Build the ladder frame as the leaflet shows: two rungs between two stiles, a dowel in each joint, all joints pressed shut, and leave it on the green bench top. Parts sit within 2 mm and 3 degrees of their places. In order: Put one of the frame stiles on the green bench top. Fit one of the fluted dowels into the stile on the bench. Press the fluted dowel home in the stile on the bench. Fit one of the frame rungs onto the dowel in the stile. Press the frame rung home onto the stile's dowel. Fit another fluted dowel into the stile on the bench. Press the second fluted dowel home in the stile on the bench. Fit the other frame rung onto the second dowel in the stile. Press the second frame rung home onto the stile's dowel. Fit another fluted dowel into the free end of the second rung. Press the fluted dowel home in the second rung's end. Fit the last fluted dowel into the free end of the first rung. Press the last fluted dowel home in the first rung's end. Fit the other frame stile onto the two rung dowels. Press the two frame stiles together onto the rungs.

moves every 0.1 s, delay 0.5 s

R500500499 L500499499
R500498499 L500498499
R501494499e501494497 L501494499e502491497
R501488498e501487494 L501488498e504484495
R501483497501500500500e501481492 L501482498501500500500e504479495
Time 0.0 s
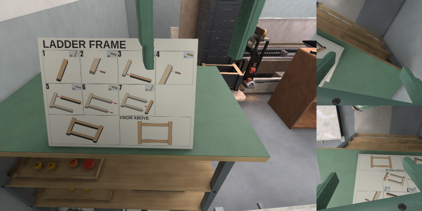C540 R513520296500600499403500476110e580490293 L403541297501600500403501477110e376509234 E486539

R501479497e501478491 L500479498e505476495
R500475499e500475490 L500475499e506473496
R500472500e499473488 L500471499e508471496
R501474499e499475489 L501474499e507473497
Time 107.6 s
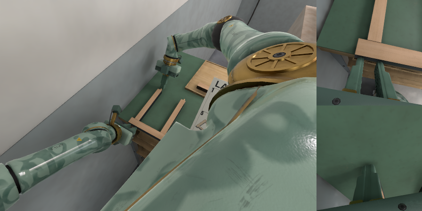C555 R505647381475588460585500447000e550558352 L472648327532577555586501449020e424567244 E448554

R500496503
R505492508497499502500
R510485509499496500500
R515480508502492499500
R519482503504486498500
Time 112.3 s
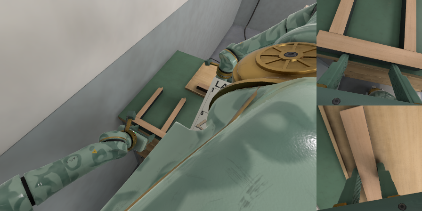C555 R570646371500600500556501583027e594535332 L486647321534575556585501448070e426574240 E448554

R477480505
R464488508
R453497511500499500500
R446503513500498500500
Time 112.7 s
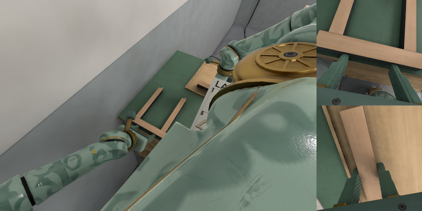C555 R569642371500600500556500583027e595533331 L486647321534575556585500448070e426574240 E448554

R444505513
R445504512500498500500
R446504512
R450505510
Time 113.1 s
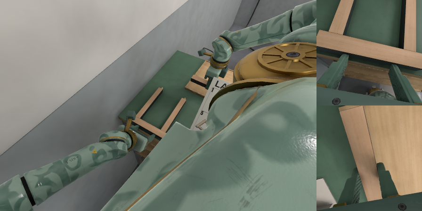C555 R555635374500600500556501583027e593534333 L486647321534575556585501448070e426574240 E448554

R459508506500499501500
R470509502
R484508499
R494505498501500500500
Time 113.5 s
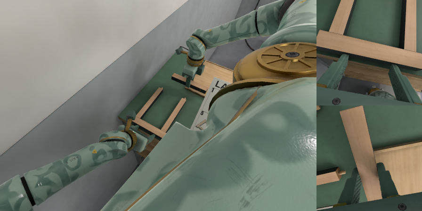C555 R532637380500600499554501584027e579540344 L486647321534575556585501448070e426574240 E448554

R498502498
hold
hold
hold
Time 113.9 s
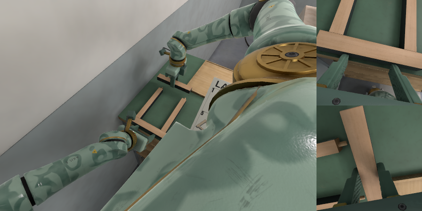C555 R519640381499600498553502585027e570544349 L486647321534575556585500448070e426574240 E448554

R503502498
R505505495
R508509492
R509511491
R507511492
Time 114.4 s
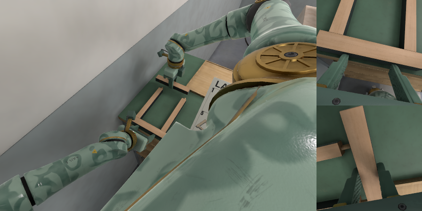C555 R518642381500600499553501585027e569545349 L486647321534575556585500448070e426574240 E448554

R504509493
R500506493
R498502494
R496500493
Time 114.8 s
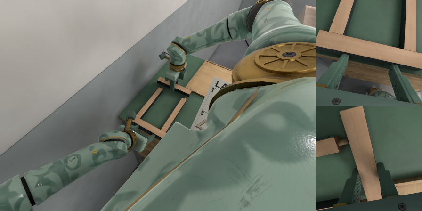C555 R521645378500600499553501585027e570545349 L486647321534575556585500448070e426574240 E448554

R495500492500500501500
R494500490
R493500489
R493500489
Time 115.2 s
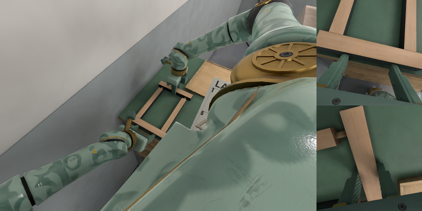C555 R522648376500600499553501585027e570546348 L486647321534575556585500448070e426574240 E448554

R493500490
hold
R494500492
R494500492499500501500
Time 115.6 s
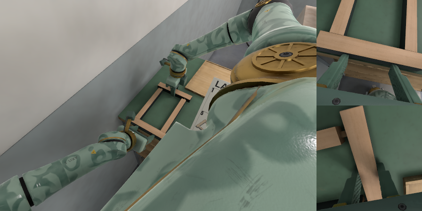C555 R521648374500600500553500585027e570546348 L485647320534576556585500448070e425574240 E448554

hold
hold
R494500491
R492500489e496498502
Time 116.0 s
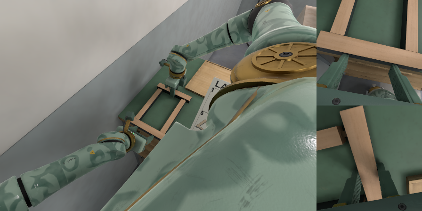C555 R520648373500600500553500585027e570546348 L485647320534576556585500448070e425574240 E448554

R490500486
R489500484
R489500483
R489500483
hold
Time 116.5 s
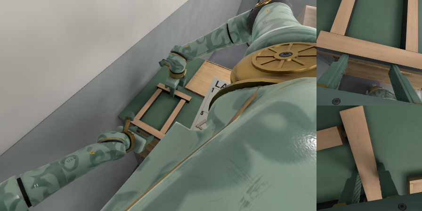C555 R520648373500600501553499585027e570546349 L485647320533576555585500448070e424574240 E448554

hold
hold
R492500490
R494500493
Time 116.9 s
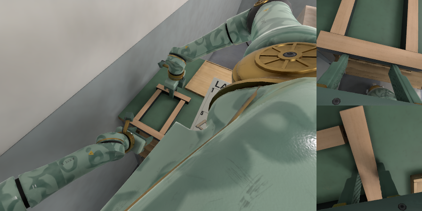C555 R519648371501600502554498584028e569546349 L484647319533577555585500448070e424573240 E448554

R498500498
R501500503
R502500504
R502500504499500501510 L504499504501500499460
R502500502499500501508 L501499502501500500460
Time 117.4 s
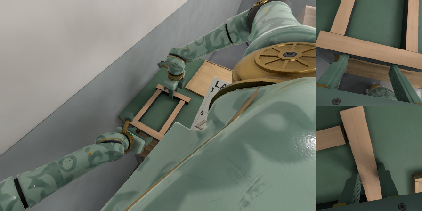C555 R519648371501600502554498584027e569546349 L484647319533577555585500448070e424573240 E448554

L497500501501500500460
R501495500 L490500503501500500470
R499490501 L483500507500500500500
R494487506501500502500 L478501511
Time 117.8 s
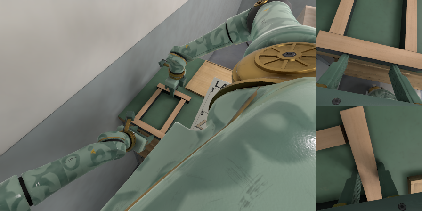C555 R520648373500600500553500585030e569546349 L486647321534576556585500448070e426574241 E448554

R489486512502500504500 L477501514e499486509
R483489521504500507500 L480500513e501488508
R477493527506500509464 L486499511e503490507
R476498529506500509500 L493499507
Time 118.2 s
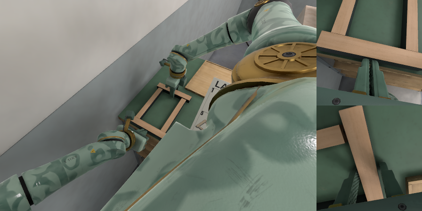C555 R520647374499600500553501585035e570545348 L483647322534575556585501448000e425572241 E448554

R479503527505500508500 L498500503
R487509521504500506500
R494512512
R498512504
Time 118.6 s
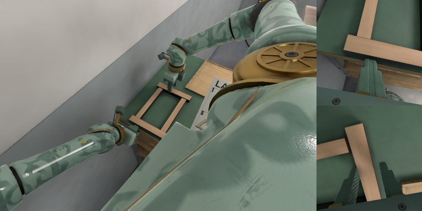C555 R516642379494600503553501585035e570544348 L475647327534575556585500448000e425568244 E448554

R499509500
R498506497
R497502494
R495499491
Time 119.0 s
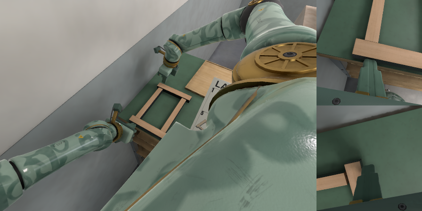C555 R508644390482598510553501585000e564548351 L473647329534575556585501448000e426566245 E448554

R493499488
R491499485
R489499483
R488499482
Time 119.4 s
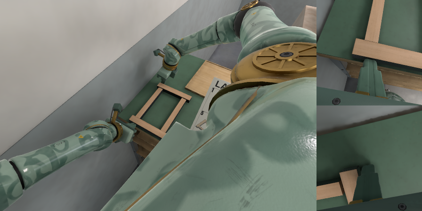C555 R507648390482598510553501585000e563549351 L473647329534575556585501448000e426566245 E448554

R488500482
hold
R490500486497499502500
R490500486
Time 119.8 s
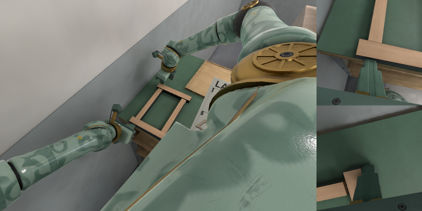C555 R505648387483598512554499584000e563549351 L472648327533576555585501448000e424566244 E448554

hold
R491501488
R494501493
R498500500
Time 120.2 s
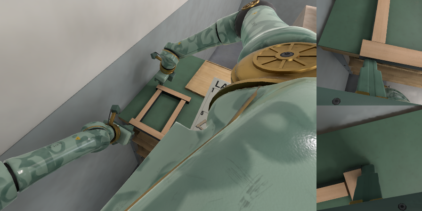C555 R505648386484598513554497584000e563549351 L471648327532577555585501448000e424565244 E448554

R502500505 L510497506
R505500507 L509498502
R508499504 L512500494
R512499499499500499500 L517500487
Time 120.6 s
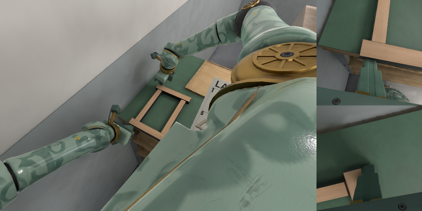C555 R505648386483598513553497584000e563549351 L471648327532577554585501448000e424565245 E448554

R520500491498500497500 L524499483
R528500485497500496500 L529499482
R535500481497500495500 L531500481
R538500478496500495500 L531499481
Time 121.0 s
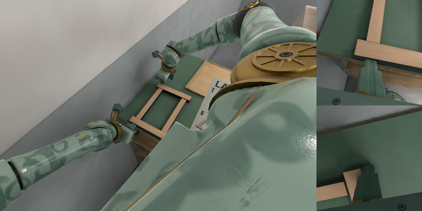C555 R506648389482598511553500585000e564549350 L474647328534576556585501448000e425567244 E448554

R539500477496500494500 L532499480
R538500478496500494500 L530499482
R536500479496500494500 L525499486
R532499481497500495500 L519500491e508512495
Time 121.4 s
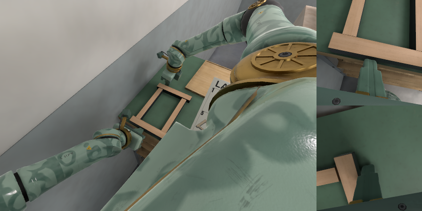C555 R514648386485599508553501585000e568547349 L483647322534576556585500448000e425572241 E448554

R524500484497501496500 L511500496e506508497
R514500489 Le503503499
R504499492499500499500
R498499493 L500500500
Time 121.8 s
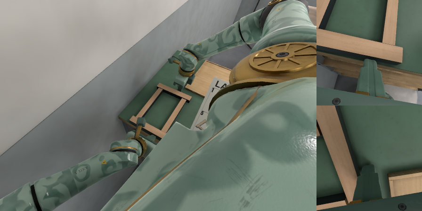C555 R531648376494600503553501585000e579542344 L497647313534576556585501448000e429580238 E448554

R494500491
R492500488
R490500484
R488500482 L503500502501500499500
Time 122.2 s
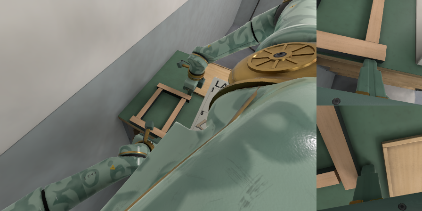C555 R540648370499600500554501584000e582540342 L501647312534576556585501448000e431582237 E448554

R487500482
R487500482 L506499506
R488500484
hold
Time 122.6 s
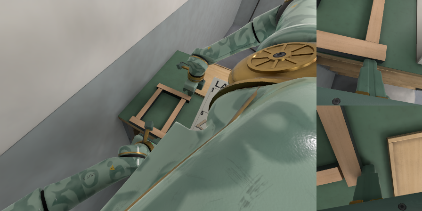C555 R539648367500600501553499584000e582540342 L500647311533576556585501448000e429582236 E448554

hold
hold
R494501493
R498501500
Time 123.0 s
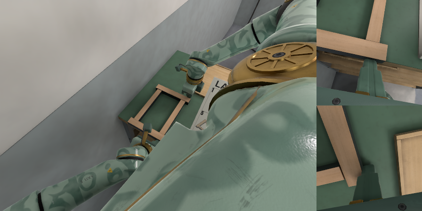C555 R538648365501600503554497584000e582540342 L499648309533577555585501448000e429582236 E448554

R502500505 L507497509
R504500508 L501498507
R500500509 L491499508
R493500510500500502500 L482500510
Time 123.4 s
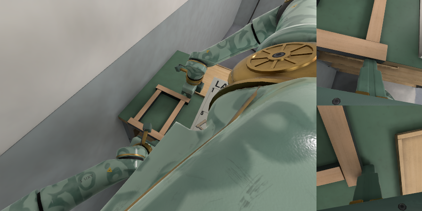C555 R538648365501600503554497584000e582540342 L499648309532577554585501448000e429582236 E448554

R483499514502500503500 L474500514
R474499519503500504500 L470500517
R468500523503500505500 L468500519
R465500524504500506500e478507512 L468500519
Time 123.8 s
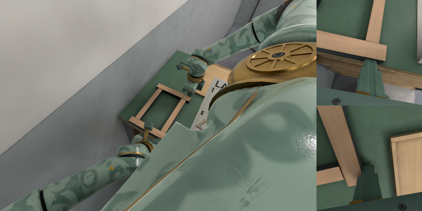C555 R539648368499600500553500585000e582540342 L500647312534576556585500448000e429581237 E448554

R464499524504500506500e477506511 L469500519
R463497525504500506500 L471500518e499480512
R466499522504500505500 L477500515e502483511
R468499520504500505500 L484499511e503487509
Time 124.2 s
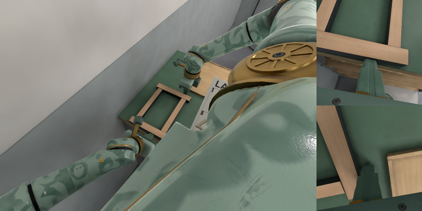C555 R531648375495600502553501585000e577544345 L489647318534575556585500448000e425575240 E448554

R476499514503500504500 L491499507e504492506
R485499507 L497500503e503497503
R492499501501500501500 L501500501e502500501
R494499496 Le500501501
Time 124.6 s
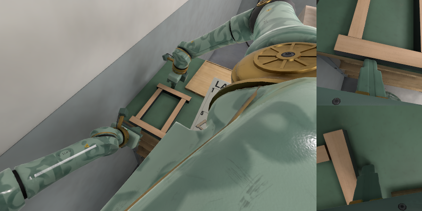C555 R516648385486599507553501585000e567547350 L477647326534575557585500448000e425567244 E448554

R494500491
R493500488
R491500484 L501498500500501500500
R490500482
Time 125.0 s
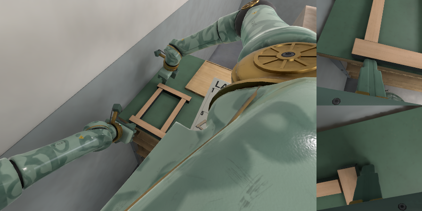C555 R507648390482598510553501585000e562549351 L473647329534575557585500448000e426565246 E448554

R489500482
R489500483
R490500484497499502500
hold
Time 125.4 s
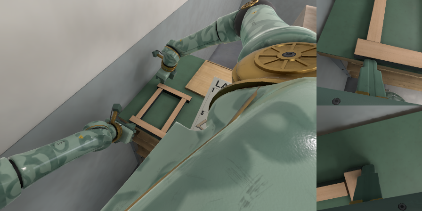C555 R506647388482598511553500585000e563548351 L473647328534576556585501448000e425565245 E448554

L510497508
hold
hold
R490500486
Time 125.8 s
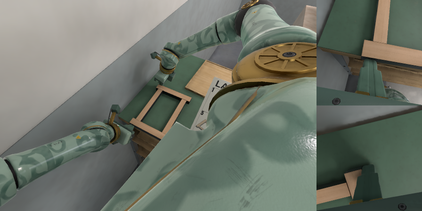C555 R504647385484598514554497584000e563548351 L471647327533577555585501447000e424563245 E448554

hold
R490500485
hold
R490501485
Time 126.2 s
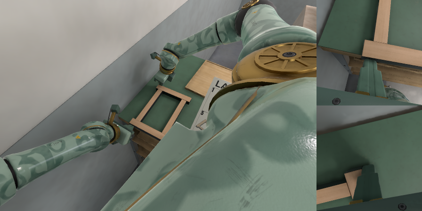C555 R504647385484598514554497584000e563548351 L471648327533577554585501447000e424563246 E448554

hold
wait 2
R495500492
R499500499
R503500505 L511497506
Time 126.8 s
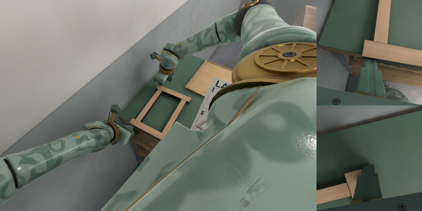C555 R504647385484598514554497584000e563548351 L471648327533577554585501447000e424563246 E448554

R505500507 L510498501
R508500504 L513499494
R513500499499500499500 L517499488
R521500491498500497500 L524499484
R529500485497500496500 L529499482
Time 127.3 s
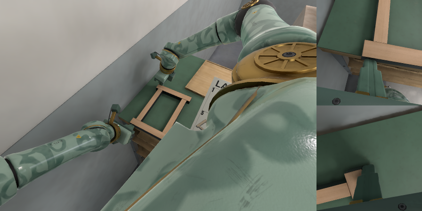C555 R505647386483598513554498584000e563548351 L472647327533577555585501447000e425563246 E448554

R535500480496500495500 L532499481
R538500478496500494500 L532499480
R538500478496500494500 L531499481500499500500
R538500478496500494500 L529499482e510520490
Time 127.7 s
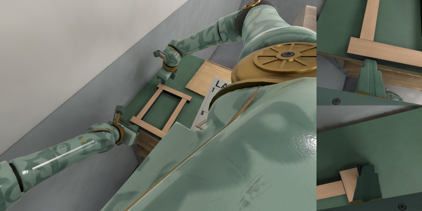C555 R508648388482598510553501585000e564548350 L477647325534576556585500447000e425567244 E448554

R536500479496500495500 L525499486
R532500480497500495500 L518500491
R523500484498500496500 L511500496
R514499489498500497500 L505500499
